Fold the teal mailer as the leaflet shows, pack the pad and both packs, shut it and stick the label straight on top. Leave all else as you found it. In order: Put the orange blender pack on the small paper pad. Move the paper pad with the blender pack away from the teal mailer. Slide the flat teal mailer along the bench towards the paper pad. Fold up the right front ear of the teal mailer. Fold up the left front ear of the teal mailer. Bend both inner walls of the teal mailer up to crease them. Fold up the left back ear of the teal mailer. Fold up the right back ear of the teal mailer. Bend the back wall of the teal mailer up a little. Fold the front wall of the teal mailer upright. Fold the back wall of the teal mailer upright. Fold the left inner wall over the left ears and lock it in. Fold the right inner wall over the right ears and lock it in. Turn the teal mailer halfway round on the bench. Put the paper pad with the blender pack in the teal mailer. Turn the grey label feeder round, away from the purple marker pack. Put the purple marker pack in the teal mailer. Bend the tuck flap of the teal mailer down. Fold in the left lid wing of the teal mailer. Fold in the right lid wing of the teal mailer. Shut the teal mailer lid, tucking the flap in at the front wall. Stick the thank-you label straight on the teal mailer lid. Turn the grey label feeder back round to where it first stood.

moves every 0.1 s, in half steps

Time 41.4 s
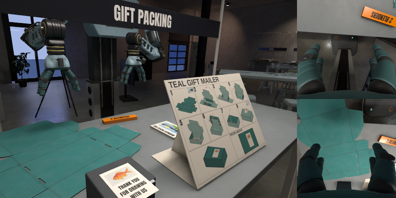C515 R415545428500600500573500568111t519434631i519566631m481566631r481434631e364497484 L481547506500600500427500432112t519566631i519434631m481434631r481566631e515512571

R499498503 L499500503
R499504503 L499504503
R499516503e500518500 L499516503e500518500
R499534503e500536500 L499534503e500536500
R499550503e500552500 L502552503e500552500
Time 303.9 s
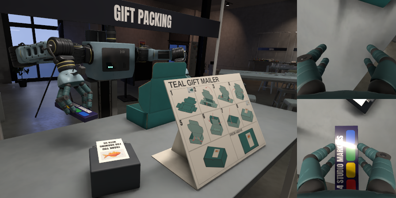C515 R441556407531593478444499417047t519468631i519531631m481533631r481467631e361517462 L556561526519596478417527549088t519552631i519448631m481448631r481552631e555514614

hold
hold
hold
R507500517500488500500
R518502534502474499500
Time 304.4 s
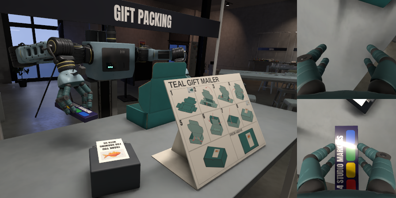C515 R441556407531593478445499417047t519468631i519531631m481533631r481467631e361517462 L556562526519596478417527549088t519552631i519448631m481448631r481552631e554514614

R537504562502452499500
R552506588504434499500
R565508608506418498500
R571510616506410498500
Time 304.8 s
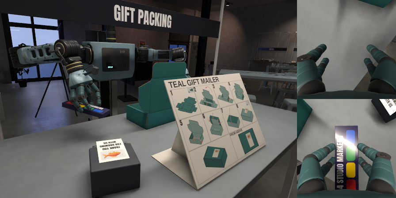C515 R448558418536593489471500404047t519468631i519531631m481533631r481467631e362518461 L556562526519596478417527549088t519552631i519448631m481448631r481552631e555514614

R578512616507410496500
R584510614504414492500
R592510612504422488500e561518473
R598508605503428486500
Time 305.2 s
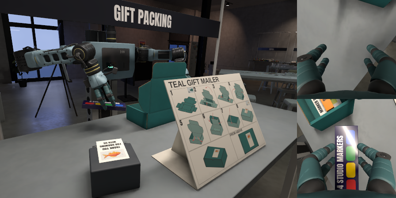C515 R463560440538591514527503404047t519468631i519531631m481533631r481467631e370521457 L556562526519596478417527549088t519552631i519448631m481448631r481552631e554514614

R601508600503436483500
R606506597503442483500
R610506592503456486500
R616502586502470492500
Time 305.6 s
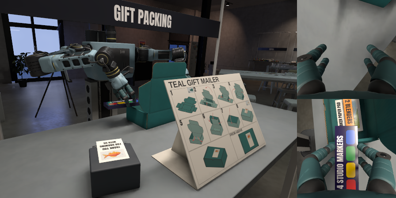C515 R481561457538588529559501419047t519468631i519531631m481533631r481467631e385525453 L556562526519596478417527549088t519552631i519448631m481448631r481552631e555514614

R620500581501484494500e618512493
R624498576e621504501
R618498575e617500508
R609498572e611496514
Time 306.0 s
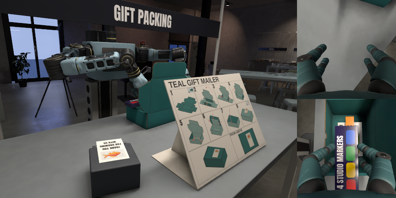C515 R499562469537587533565500424047t519468631i519531631m481533631r481467631e406526453 L556562526519596478417527549088t519552631i519448631m481448631r481552631e554514614

R585498561
R559498545
R531498525
R512498511
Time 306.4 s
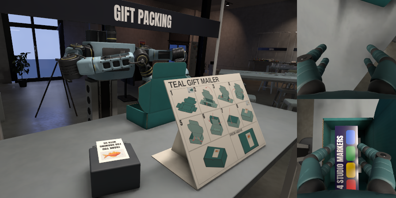C515 R514562479538587532565500424047t519468631i519531631m481533631r481467631e418526455 L556562526518596478417527549088t519552631i519448631m481448631r481552631e554514614

hold
hold
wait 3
R496498498
hold
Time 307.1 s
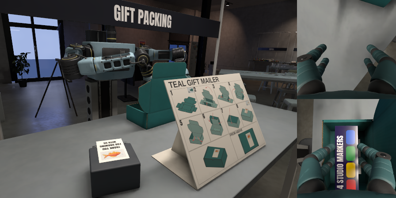C515 R515562479538587532565500424047t519468631i519531631m481533631r481467631e418526455 L556562526518596478417527549088t519552631i519448631m481448631r481552631e554514614

hold
hold
R496500501
hold
R497500499
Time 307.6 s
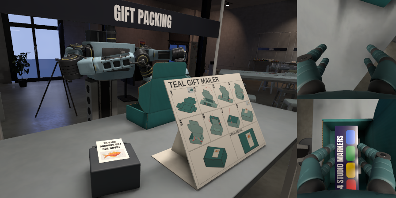C515 R514562479538587532565500424047t519468631i519531631m481533631r481467631e418526455 L556562526518596478417527549088t519552631i519448631m481448631r481552631e554514614

R502508499
R506520498
R509542499
R509558499
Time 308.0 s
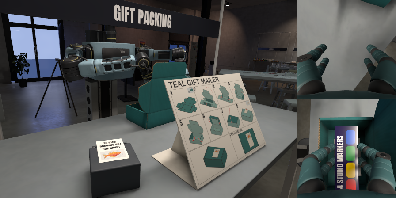C515 R516565479538587532565500424047t519468631i519531631m481533631r481467631e419528456 L556562526518596478417527549088t519552631i519448631m481448631r481552631e554514614

R506566498
R503564498
R500546500
R497530499t500494500i500506500m500465488r500535488
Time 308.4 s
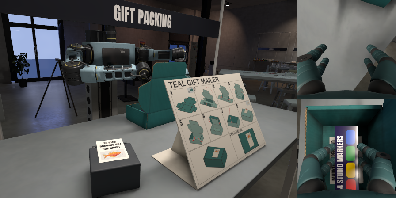C515 R517576478538587532565500424047t519468631i519531631m481533631r481467631e419532457 L556562526518596478417527549088t519552631i519448631m481448631r481552631e554514614

Rt500485500i500515500m500474494r500526494
Rm500476495r500524495
Rm500478496r500521496
Rm500480496r500519496
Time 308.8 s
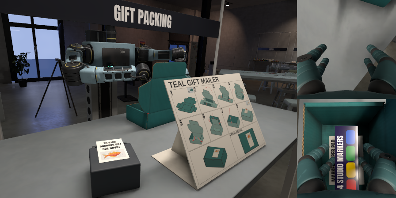C515 R517578478538587532565500424074t519454631i519545632m481534631r481467631e419533457 L556562526518596478417527549088t519552631i519448631m481448631r481552631e554514614

Rm500482497r500517497
Rm500485498r500514498
R498500501m500487498r500512498
Rm500489499r500510499
Rm500491499r500507499
Rm500494499r500505499
Rm500496500r500503500
Rm500498500r500501500
Rm500501500r500499500
Rm500502500r500497500
Rm500504500r500495500
Rm500506500r500493500
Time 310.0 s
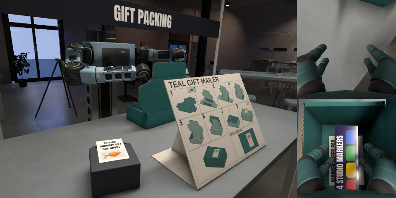C515 R517578478538587532565500424076t519453631i519546631m481538632r481461632e419533457 L556562526518596478417527549088t519552631i519448631m481448631r481552631e554514614

Rm500508500r500492500
Rm500507500r500493500
Rm500505500
hold
hold
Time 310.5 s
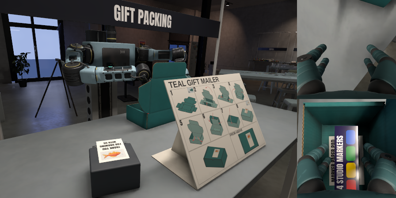C515 R517578478538587532565500424076t519453631i519546631m481545632r481454632e419533457 L556562526518596478417527549088t519552631i519448631m481448631r481552631e554514614

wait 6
R497486499 L499494496502514499500t500488500i500511500m500511500r500489500
R497472499 L501488490501532497500
R497448499 L503478479504560495500t500488500i500511500m500511500r500489500
R494430499502498499500t500505500i500496500m500497500r500503500 L504472471506584494500t500488500i500511500m500511500r500489500
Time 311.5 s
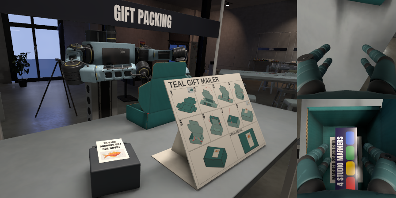C515 R517574478538587532565500424076t519453631i519546631m481546632r481454632e419532457 L556560525516596476427528562067t519541631i519458631m481458631r481543631e555514614

R486412493504498495500e489464488 L507466464506604491500t500488500i500511500m500512500r500489500
R476406485509500492500r500504500 L508462458503616491500t500495500i500511500m500511500r500489500
R462404475513500487500t500504500i500496500m500497500r500503500 L508460458499620488500t500495500i500505500m500505500r500495500
R452406465517500482500t500509500i500490500m500491500r500509500 L507458457497620488500i500505500m500504500r500495500e506490459
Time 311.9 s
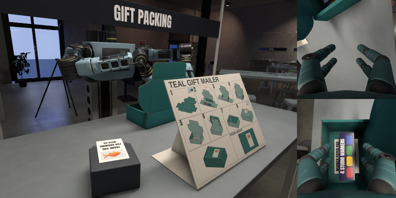C515 R514561477541584535565500424068t519458631i519543631m481543632r481457632e415526454 L557555519505596473472528592047t519532631i519468631m481468631r481532632e556513609

R444408456519500478500t500505500i500490500m500490500r500511500 L508460458493620486500t500494499i500507498m500508498r500492498e506490462
R439412452522500475500t500505500i500496500m500491500 L508460458488620486500t500499500i500502500m500502500r500498500e505492458
R437416446525500473500t500504500i500496500 L508462458484620484500r500499500e504498456
R436420442527500472500i500496499m500497499r500503499 L508462458480618482500e504500452
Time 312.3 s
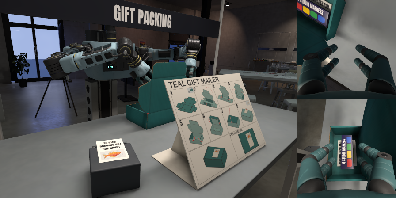C515 R504543468553572545564500424052t519466631i519534631m481533632r481467632e402525452 L559547510489595469548532582040t519528631i519472631m481472631r481528631e557511602

R439422435529500471500t500507499i500489498m500492498r500508498 L510460457475616481500m500499500e502498453
R441424431528500469500t500501499i500498499m500498499r500502499 L510460457471616481500e501498444
R447428425529500468500t500505499i500494499m500493499r500507499 L508460458468616481500e499498445
R454436420529500468500t500500501i500501501m500500501r500499501 L508462458465614480500e496500440
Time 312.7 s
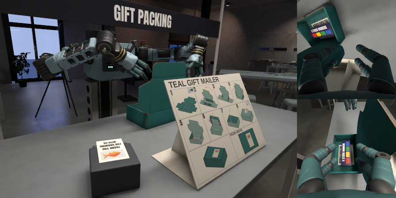C515 R496531459563556554564501424042t519470630i519528630m481529631r481471630e392527452 L561542504478592467588533535041t519528631i519471631m481472631r481528631e557511593

R469444415528500469500t500503500i500495500m500495500r500504500 L508462458461612478500e495496438
R485456414526500470500t500500501i500501501m500501501r500499501 L509464460457610479500e492498438
R507468418522500475500 L509462460455606480500e488496436
R525484426517500482500 L508466466456598481500e486496432
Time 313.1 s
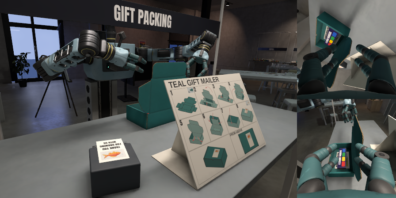C515 R491520442571533562565502424039t519472631i519527631m481527631r481473631e394528452 L562534495464586465589520458041t519529631i519471631m481471631r481528631e556511583

R535496448512500489500r500499500 L505474472463580484500e485492442
R535502467i500501500 L504480481472558487500
R524502486 L501488490484532494500
hold
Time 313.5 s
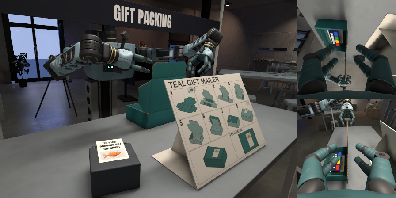C515 R497520434573526564565503424040t519472632i519528631m481528631r481472631e405526452 L563530491456583465566504425041t519529631i519471631m481471631r481528631e554509575

hold
hold
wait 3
R499500503
R501500504 L499498503
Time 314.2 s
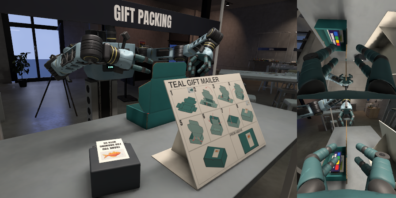C515 R497520434573526563565503424040t519472632i519528631m481528631r481472631e405526452 L563530491456583465565503424041t519529631i519471631m481471631r481528631e554509574

hold
hold
hold
R503500508499500498500t500502500i500499500m500498500r500501500 L494506502499500498500t500499500i500502500m500501500r500499500
R508502516t500507498i500491498m500490497r500509498 L487514499t500494499i500509498m500509498r500491498
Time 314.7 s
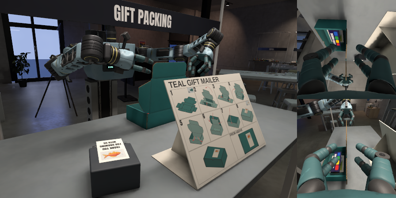C515 R498520435573526563565503424040t519472632i519528631m481528631r481472631e405526452 L563530491456583465565503424041t519528631i519471631m481472631r481528631e554509575

R519508528496500498500t500505500i500495500m500494500r500505500 L479528495498500497500t500499500i500502500m500501500r500499500
R527510537496500498500t500505500i500495500m500495500r500505500 L473538489496500498500t500492498i500512497m500512497r500488497
R534514540496500498500t500504501i500497501m500497501r500503501 L471544486t500496501i500504501m500503501r500497501
R537514540t500505500i500496500m500496500r500504500 L473546485497500499500m500503501r500497501
